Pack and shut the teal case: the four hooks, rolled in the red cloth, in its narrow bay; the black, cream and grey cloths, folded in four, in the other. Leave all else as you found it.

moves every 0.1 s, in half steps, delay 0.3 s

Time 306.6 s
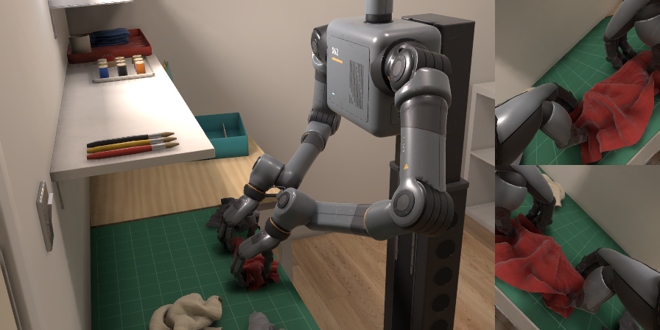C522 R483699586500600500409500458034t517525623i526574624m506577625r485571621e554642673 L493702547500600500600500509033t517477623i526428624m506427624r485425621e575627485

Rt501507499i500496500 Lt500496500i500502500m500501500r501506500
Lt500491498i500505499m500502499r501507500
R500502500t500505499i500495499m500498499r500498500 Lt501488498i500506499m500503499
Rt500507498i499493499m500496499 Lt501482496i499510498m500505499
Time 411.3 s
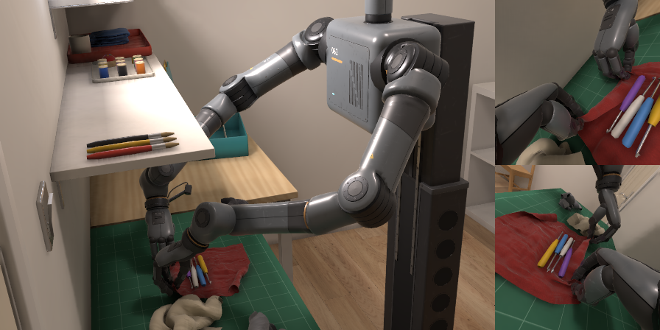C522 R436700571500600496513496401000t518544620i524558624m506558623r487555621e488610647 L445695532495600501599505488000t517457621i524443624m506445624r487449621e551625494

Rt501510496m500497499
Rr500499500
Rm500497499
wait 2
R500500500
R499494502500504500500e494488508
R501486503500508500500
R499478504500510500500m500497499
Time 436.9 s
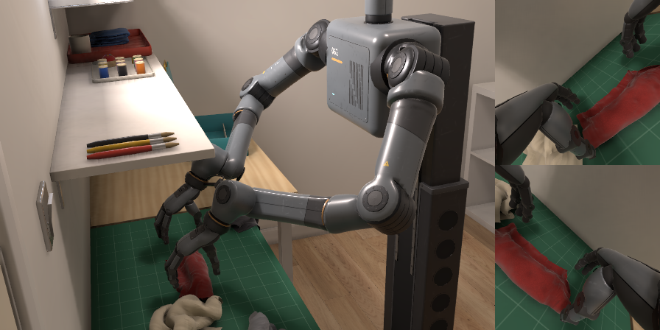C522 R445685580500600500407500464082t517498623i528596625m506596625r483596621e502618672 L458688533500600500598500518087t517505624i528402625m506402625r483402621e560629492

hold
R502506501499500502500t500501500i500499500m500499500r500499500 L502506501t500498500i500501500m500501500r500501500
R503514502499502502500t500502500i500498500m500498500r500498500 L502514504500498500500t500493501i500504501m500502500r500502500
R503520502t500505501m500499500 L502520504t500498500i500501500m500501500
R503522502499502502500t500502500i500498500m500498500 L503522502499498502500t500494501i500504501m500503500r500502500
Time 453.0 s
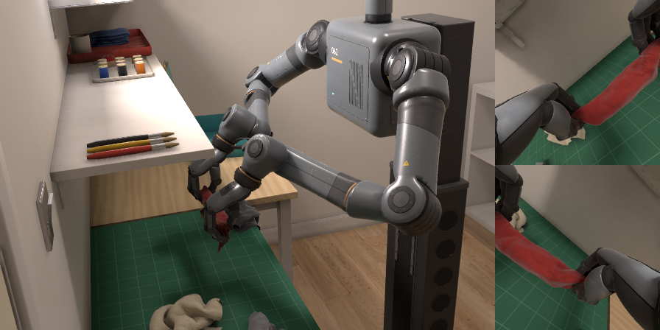C522 R464662586498600499405498468000t517545621i525559625m506556624r487553621e507612684 L477665539500600500598500521000t517456621i524442625m506443623r487447621e570627485

hold
B499500499
hold
B498500498
B498500497
B498500496
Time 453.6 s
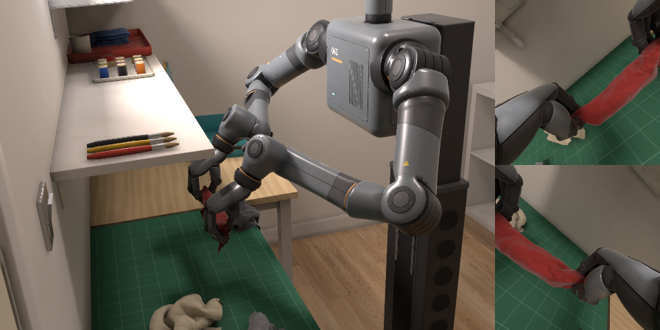C522 R464662586498600499405498469000t517545621i525559625m506556624r487553621e507612684 L477665539500600500598500520000t517456621i524442625m506443623r487447621e570627485

B497500496
B497500496
B497500496
B496500495
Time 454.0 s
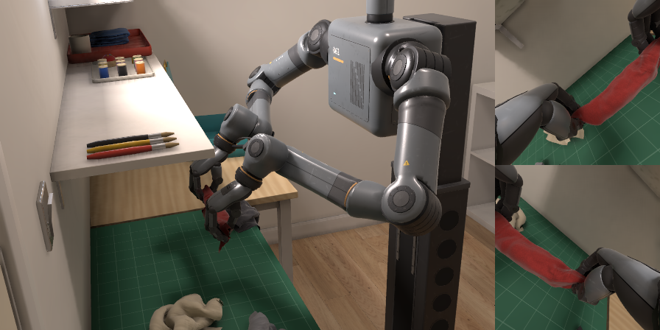C522 R465662587498600499405498469000t517545621i525559625m506556624r487553621e508612685 L477665540500600500598500520000t517456621i524442625m506443623r487447621e570627486

B496500495
B496500495
B496500495
B495500494
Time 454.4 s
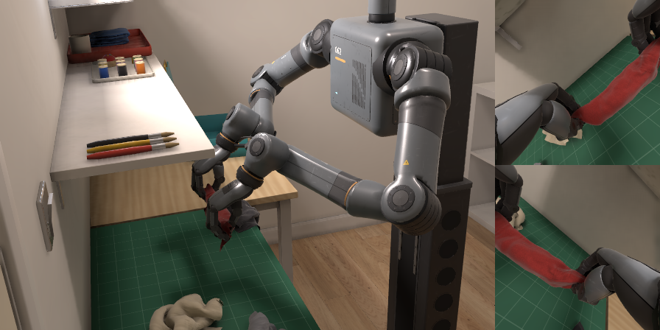C522 R466662589498600499404498470000t517545621i525559625m506556624r487553621e511612686 L478665542500600500598500518000t517456621i524442625m506443623r487447621e570627486

B495500494
B495500494
B495500494
B495500494
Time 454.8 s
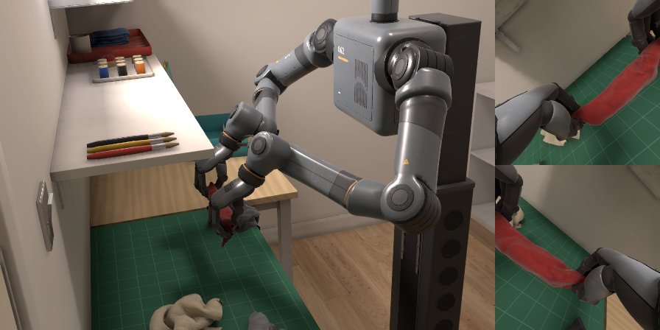C522 R468662592498600500404498472000t517545621i525559625m506556624r487553621e514612688 L479665544500600500599500517000t517456621i524442625m506443623r487447621e571627487

B495500493
B494500493
B494500493
B495500494
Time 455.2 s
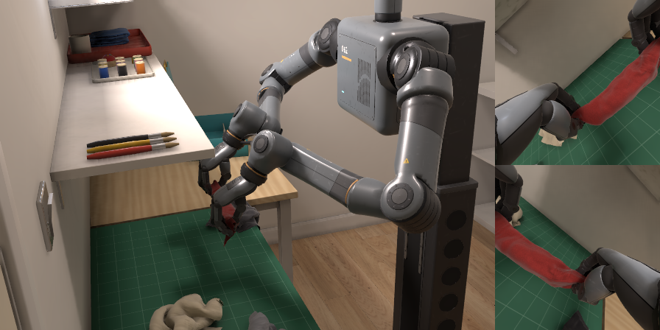C522 R470662595498600500403498474000t517545621i525559625m506556624r487553621e518612690 L480665547500600500599500515000t517456621i524442625m506443623r487447621e571627488

B495500494
B495500494
B495500494
B495500494
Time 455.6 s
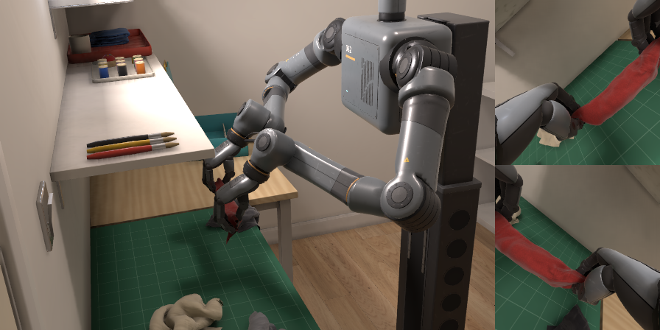C522 R473662598498600500403498476000t517545621i525559625m506556624r487553621e522612692 L482665550500600500599500513000t517456621i524442625m506443623r487447621e571627489

B495500494
B495500495
B496500495
B496500495
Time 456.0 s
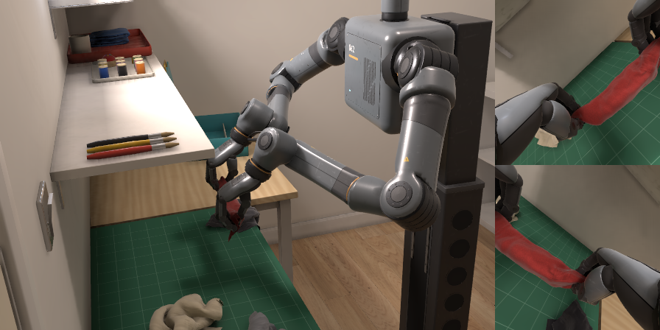C522 R475662601498600500403498478000t517545621i525559625m506556624r487553621e526612694 L483665553500600500599500511000t517456621i524442625m506443623r487447621e571627490

B496500495
B496500496
B497500496
B497500496
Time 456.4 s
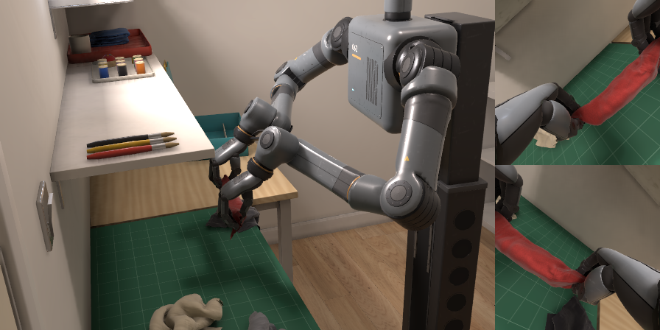C522 R477662603498600500402498479000t517545621i525559625m506556624r487553621e530612696 L484665555500600500600500510000t517456621i524442625m506443623r487447621e571627491

B497500497
B498500498
B498500498
B498500498
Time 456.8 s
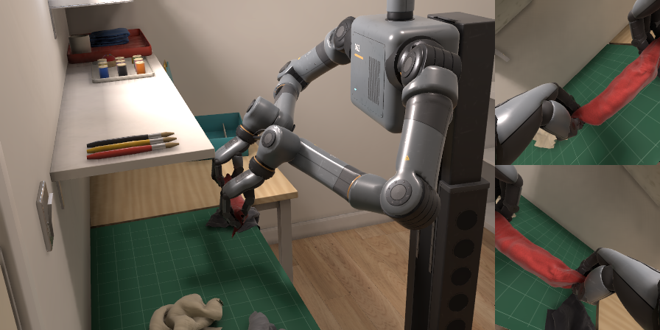C522 R478662605498600500402498480000t517545621i525559625m506556624r487553621e533612697 L485665556500600500600500508000t517456621i524442625m506443623r487447621e571627492

hold
B500500499
hold
hold
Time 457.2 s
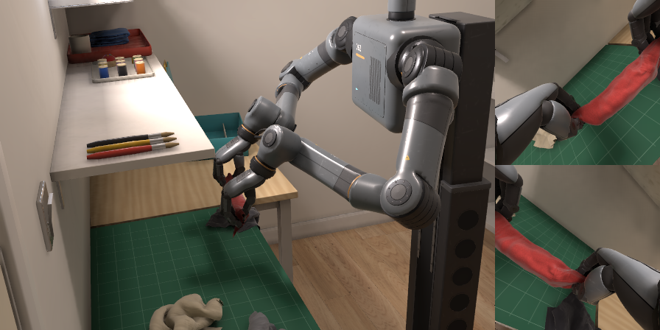C522 R479662606498600500402498481000t517545621i525559625m506556624r487553621e534612697 L486665557500600500600500508000t517456621i524442625m506443623r487447621e572627492

B499500500
hold
B499500499
B498500498
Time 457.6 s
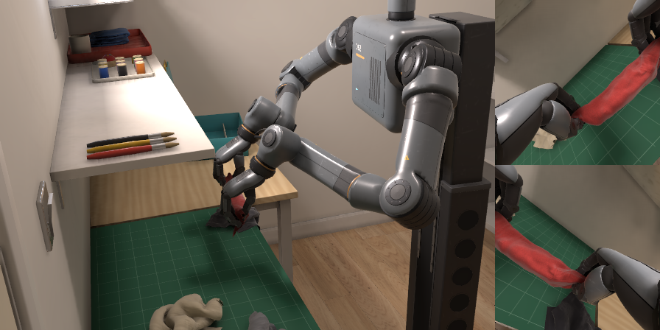C522 R479662606498600500402498481000t517545621i525559625m506556624r487553621e535612698 L486665558500600500600500507000t517456621i524442625m506443623r487447621e571627492

B498500497
B498500497
B497500496
B497500496
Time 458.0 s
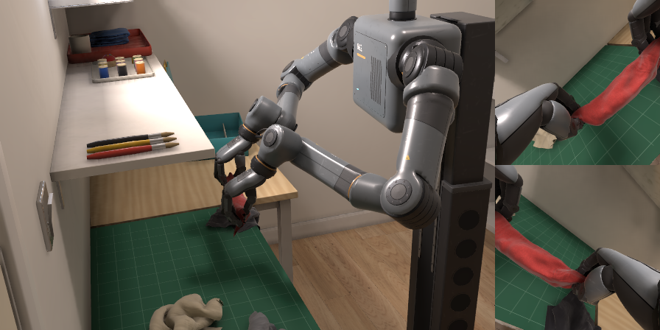C522 R480662607498600500402498482000t517545621i525559625m506556624r487553621e535612698 L486665558500600500600500507000t517456621i524442625m506443623r487447621e572627492

B497500495
B496500495
B496500495
B496500495
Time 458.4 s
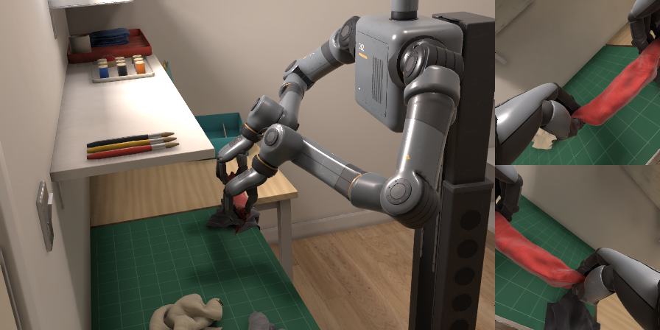C522 R481662608498600500402498483000t517545621i525559625m506556624r487553621e538612699 L487665559500600500600500506000t517456621i524442625m506443623r487447621e572627493

B496500495
B495500495
B495500494
B495500494
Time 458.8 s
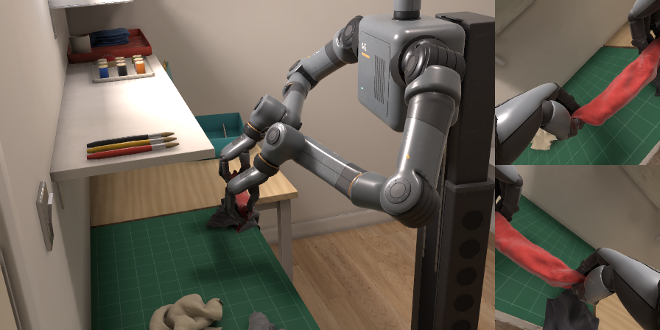C522 R483662610498600500401498484000t517545621i525559625m506556624r487553621e541612700 L488665562500600500600500505000t517456621i524442625m506443623r487447621e572627494

B495500494
B495500494
B495500494
B494500493
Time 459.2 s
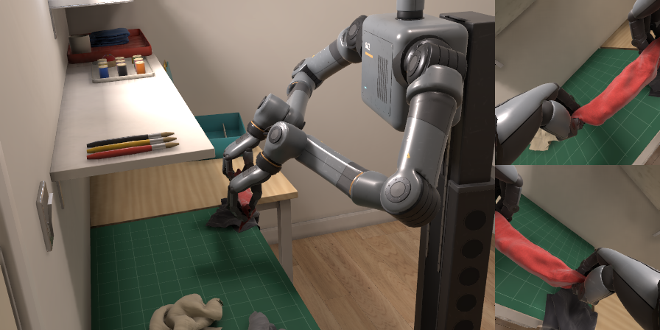C522 R485662613498600500401498486000t517545621i525559625m506556624r487553621e545612701 L490665564500600500600500503000t517456621i524442625m506443623r487447621e572627495

B494500493
B495500494
B495500494
B495500494
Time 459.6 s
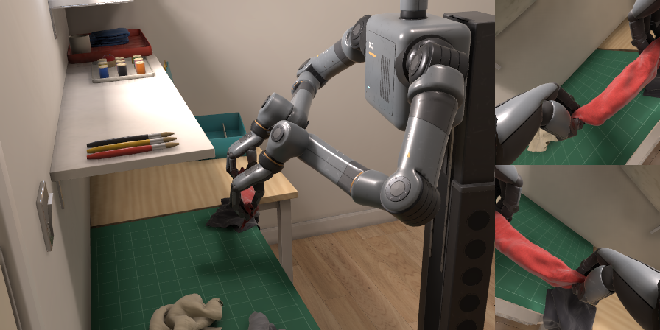C522 R488662615498600500401498488000t517545621i525559625m506556624r487553621e549612703 L492665567500600500600500501000t517456621i524442625m506443623r487447621e573627495

B495500494
B495500494
B495500494
B495500494
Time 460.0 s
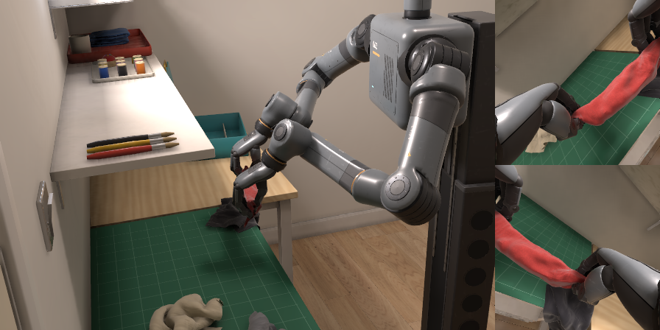C522 R491662618498600500401498490000t517545621i525559625m506556624r487553621e553612704 L493665569500600500600500499000t517456621i524442625m506443623r487447621e573627496

B495500495
B496500495
B496500495
B496500495
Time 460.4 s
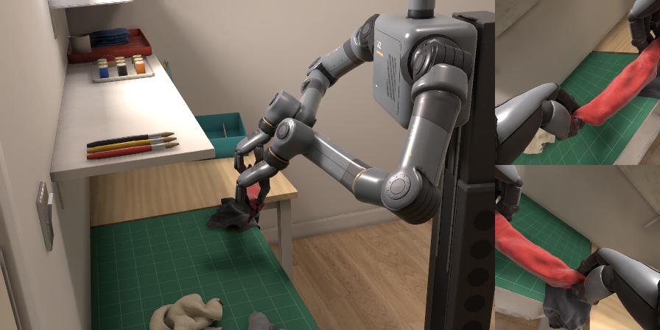C522 R493662620498600500400498491000t517545621i525559625m506556624r487553621e558612705 L495665571500600500600500497000t517456621i524442625m506443623r487447621e573627497

B497500496
B497500497
B497500497
B498500497
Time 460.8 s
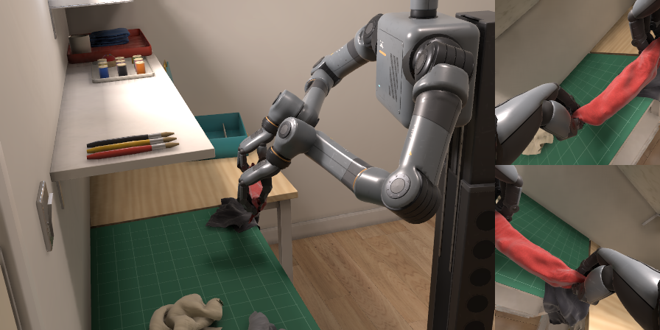C522 R495662622498600500400498493000t517545621i525559625m506556624r487553621e561612706 L496665573500600500600500496000t517456621i524442625m506443623r487447621e574627498

B498500497
hold
B499500498
B499500499
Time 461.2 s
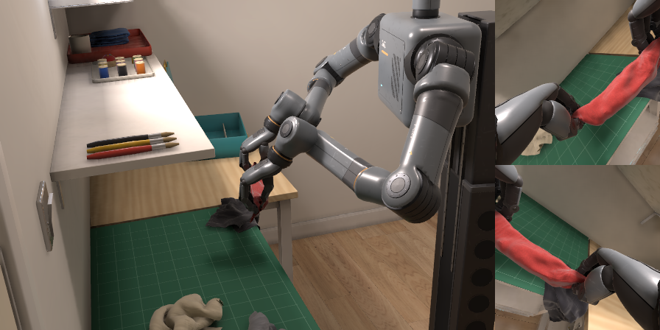C522 R497662623498600500400498494000t517545621i525559625m506556624r487553621e563612707 L497665574500600500600500495000t517456621i524442625m506443623r487447621e574627499

hold
hold
B500500500
B499500499
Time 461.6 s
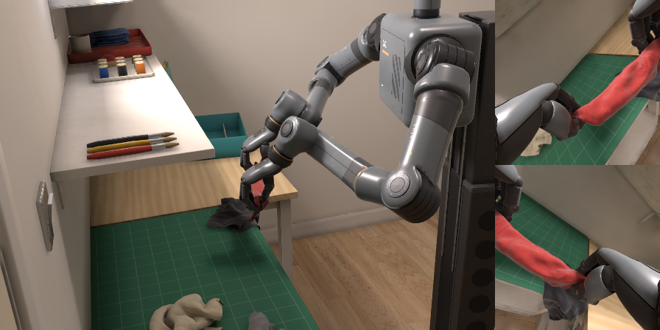C522 R497662624498600500400498494000t517545621i525559625m506556624r487553621e564612707 L498665575500600500600500494000t517456621i524442625m506443623r487447621e574627499

hold
B499500498
B498500498
B497500497
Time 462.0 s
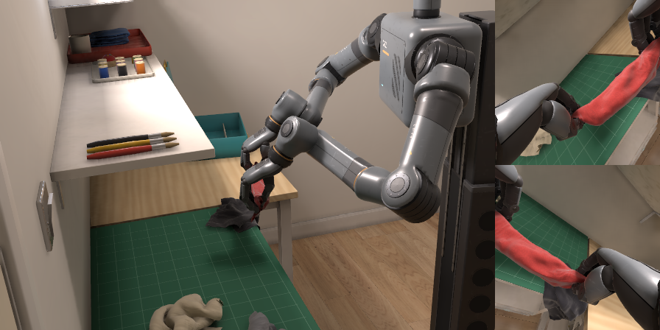C522 R498662624498600500400498495000t517545621i525559625m506556624r487553621e565612707 L498665575500600500600500494000t517456621i524442625m506443623r487447621e574627499

B497500497
B498500496
B497500496
B496500496
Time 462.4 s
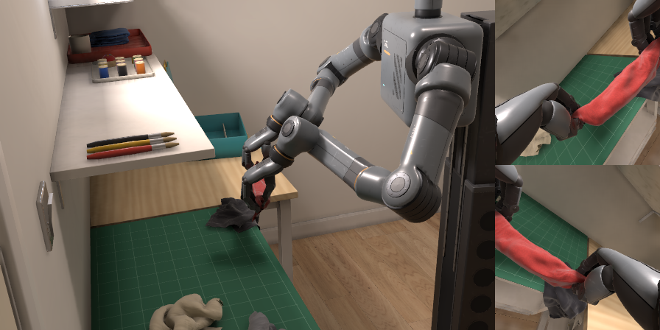C522 R499662625498600500400498495000t517545621i525559625m506556624r487553621e566612708 L499665576500600500600500493000t517456621i524442625m506443623r487447621e574627499

B496500495
B496500495
B496500495
B496500495
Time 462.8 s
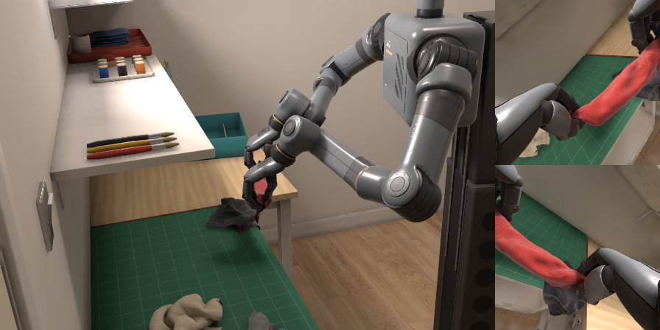C522 R500662626498600500400498496000t517545621i525559625m506556624r487553621e569612708 L500665577500600500600500492000t517456621i524442625m506443623r487447621e575627500

B496500494
B495500494
B495500494
B495500494
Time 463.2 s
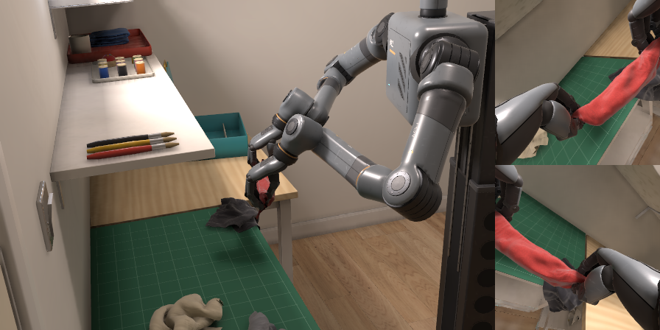C522 R503662628498600500400498498000t517545621i525559625m506556624r487553621e572612709 L501665579500600500600500491000t517456621i524442625m506443623r487447621e575627500

B495500494
B494500494
B494500493
B495500493
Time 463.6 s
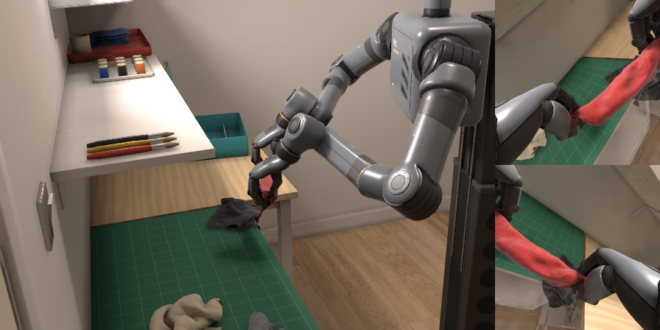C522 R506662631498600500400498500000t517545621i525559625m506556624r487553621e577612710 L503665582500600500599500489000t517456621i524442625m506443623r487447621e575627501

B495500493
R500500500 B495500494
B495500494
B495500494
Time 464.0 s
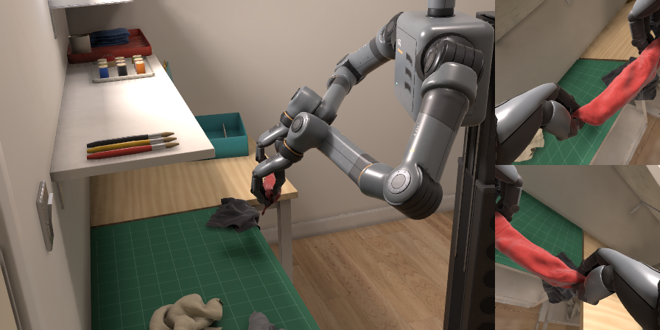C522 R509662633498600500400498502000t517545621i525559625m506556624r487553621e581612711 L505665584500600500599500487000t517456621i524442625m506443623r487447621e575627502

B495500494
B495500494
B495500495
B495500495
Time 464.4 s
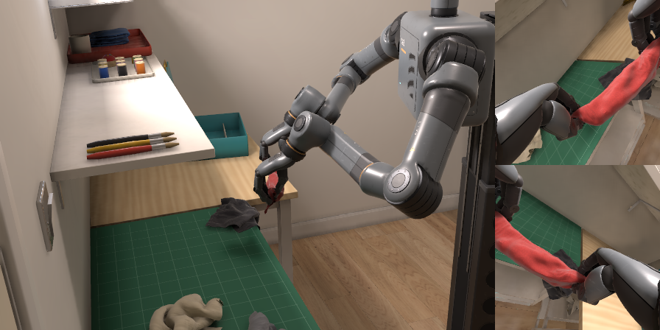C522 R512662635498600500400498504000t517545621i525559625m506556624r487553621e586612712 L507665586500600500599500485000t517456621i524442625m506443623r487447621e576627503

B496500495
B496500495
B496500495
B497500496
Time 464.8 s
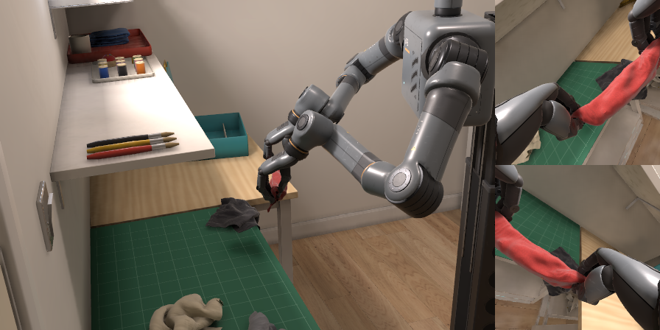C522 R514662637498600500400498505000t517545621i525559625m506556624r487553621e590612712 L509665588500600500599500483000t517456621i524442625m506443623r487447621e577627504

B497500496
B497500497
B497500497
hold
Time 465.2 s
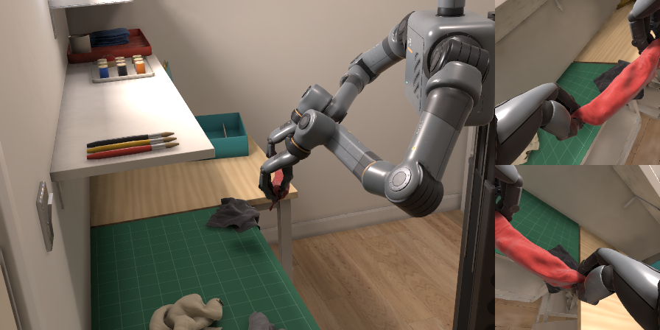C522 R516662638498600500400498507000t517545621i525559625m506556624r487553621e593612713 L511665590500600500598500482000t517456621i524442625m506443623r487447621e577627505

B499500498
hold
B499500499
hold
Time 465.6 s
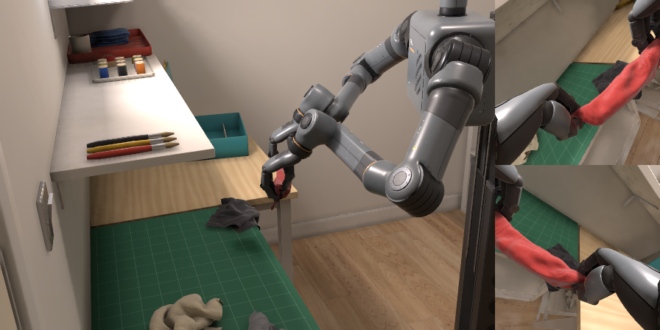C522 R518662639498600500400498507000t517545621i525559625m506556624r487553621e595612713 L512665590500600500598500481000t517456621i524442625m506443623r487447621e577627505

hold
B499500500
B499500499
hold
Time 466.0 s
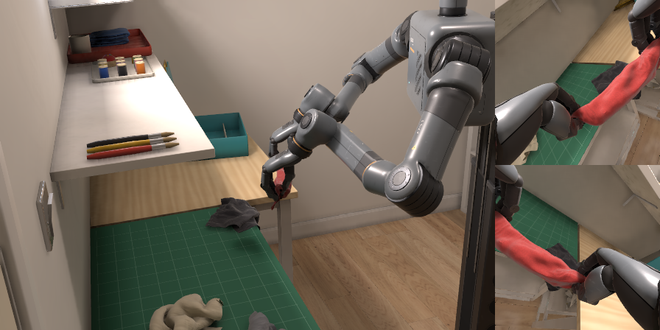C522 R518662639498600500400498508000t517545621i525559625m506556624r487553621e596612713 L512665591500600500598500481000t517456621i524442625m506443623r487447621e577627505

B499500498
B498500498
B497500497
B497500496
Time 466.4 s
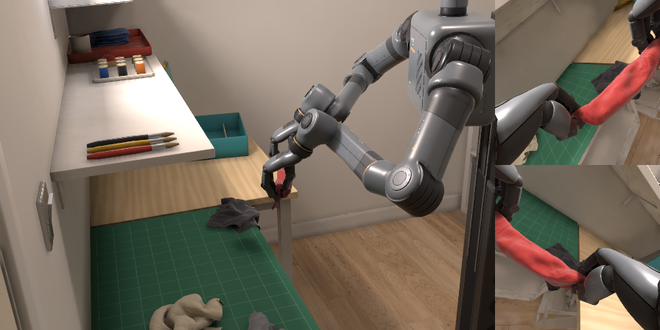C522 R519662640498600500400498508000t517545621i525559625m506556624r487553621e596612713 L512665591500600500598500481000t517456621i524442625m506443623r487447621e577627505

B497500496
B497500496
B497500496
B496500495
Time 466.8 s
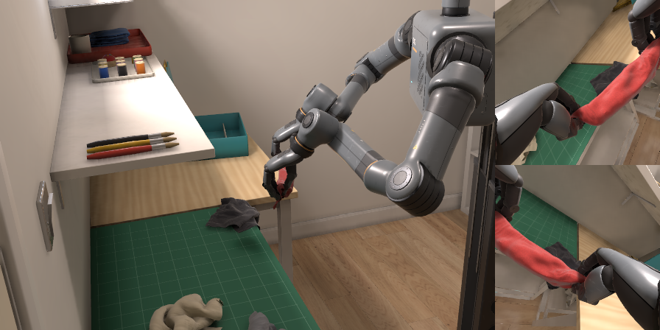C522 R520662641498600500400498509000t517545621i525559625m506556624r487553621e598612713 L513665592500600500598500480000t517456621i524442625m506443623r487447621e578627506

B496500495
B496500495
B495500494
B495500494
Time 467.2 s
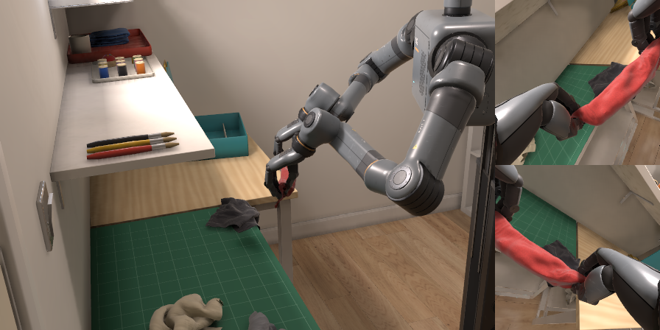C522 R522662642498600500401498510000t517545621i525559625m506556624r487553621e601612714 L515665594500600500598500478000t517456621i524442625m506443623r487447621e578627506

B495500494
B495500494
B495500494
B495500494
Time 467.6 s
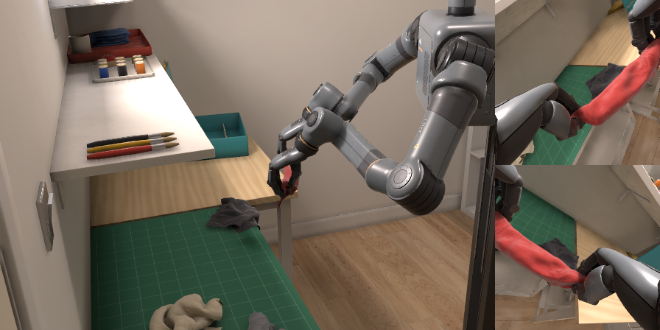C522 R525662644498600500401498512000t517545621i525559625m506556624r487553621e605612714 L517665595500600500597500477000t517456621i524442625m506443623r487447621e578627507

B495500494
B495500493
B494500493
B494500494
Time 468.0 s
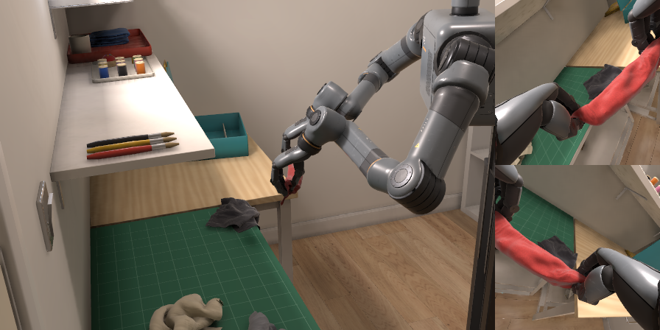C522 R528662645498600500401498514000t517545621i525559625m506556624r487553621e610612714 L519665597500600500597500475000t517456621i524442625m506443623r487447621e579627508

B495500494
B495500494
B495500494
B495500494
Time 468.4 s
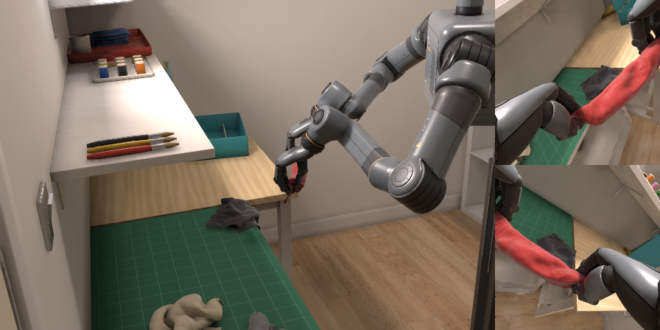C522 R532662647498600500401498516000t516545621i525559625m506556624r487553621e614612714 L521665599500600500596500473000t517456621i524442625m506443623r487447621e580627509

B495500494
B496500494
B496500495
B496500496
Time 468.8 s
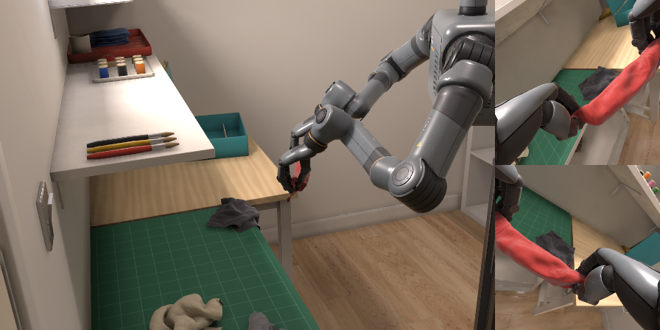C522 R535662649498600500402498518000t516545621i525559625m506556624r487553621e619612715 L524665601500600500596500471000t517456621i524442625m506443623r487447621e580627509

B496500496
B497500496
B497500496
B497500497
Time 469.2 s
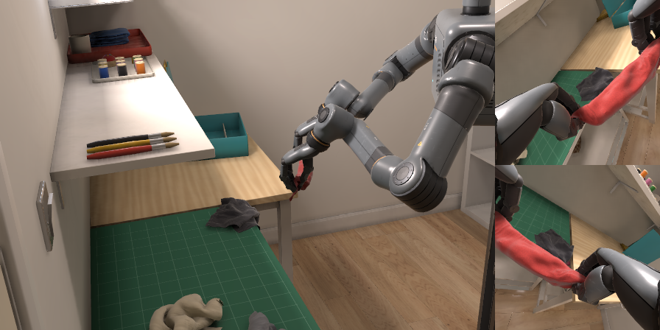C522 R537662650498600500402498519000t516545621i525559625m506556624r487553621e622612715 L525665603500600500595500470000t517456621i524442625m506443623r487447621e581627510

B497500497
B498500497
hold
B499500499
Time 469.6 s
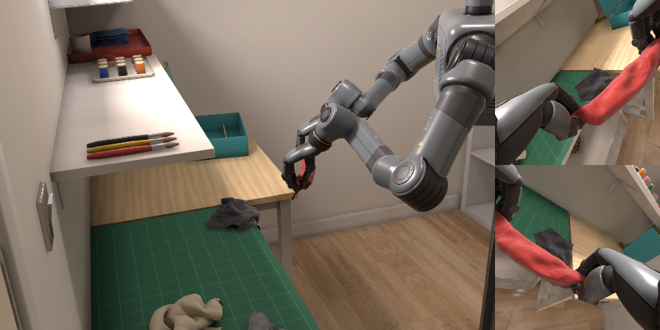C522 R539662651498600500402498520000t516545621i525559625m506556624r487553621e625612715 L527665604500600500595500469000t517456621i524442625m506443623r487447621e581627511

hold
hold
B500500500
hold
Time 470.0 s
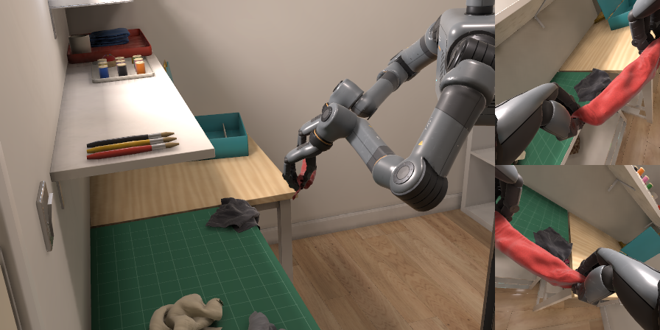C522 R540662652498600500402498521000t516545621i525559625m506556624r487553621e627612715 L527665604500600500595500468000t517456621i524442625m506443623r487447621e581627511

B499500499
hold
B498500498
B498500497
B497500496
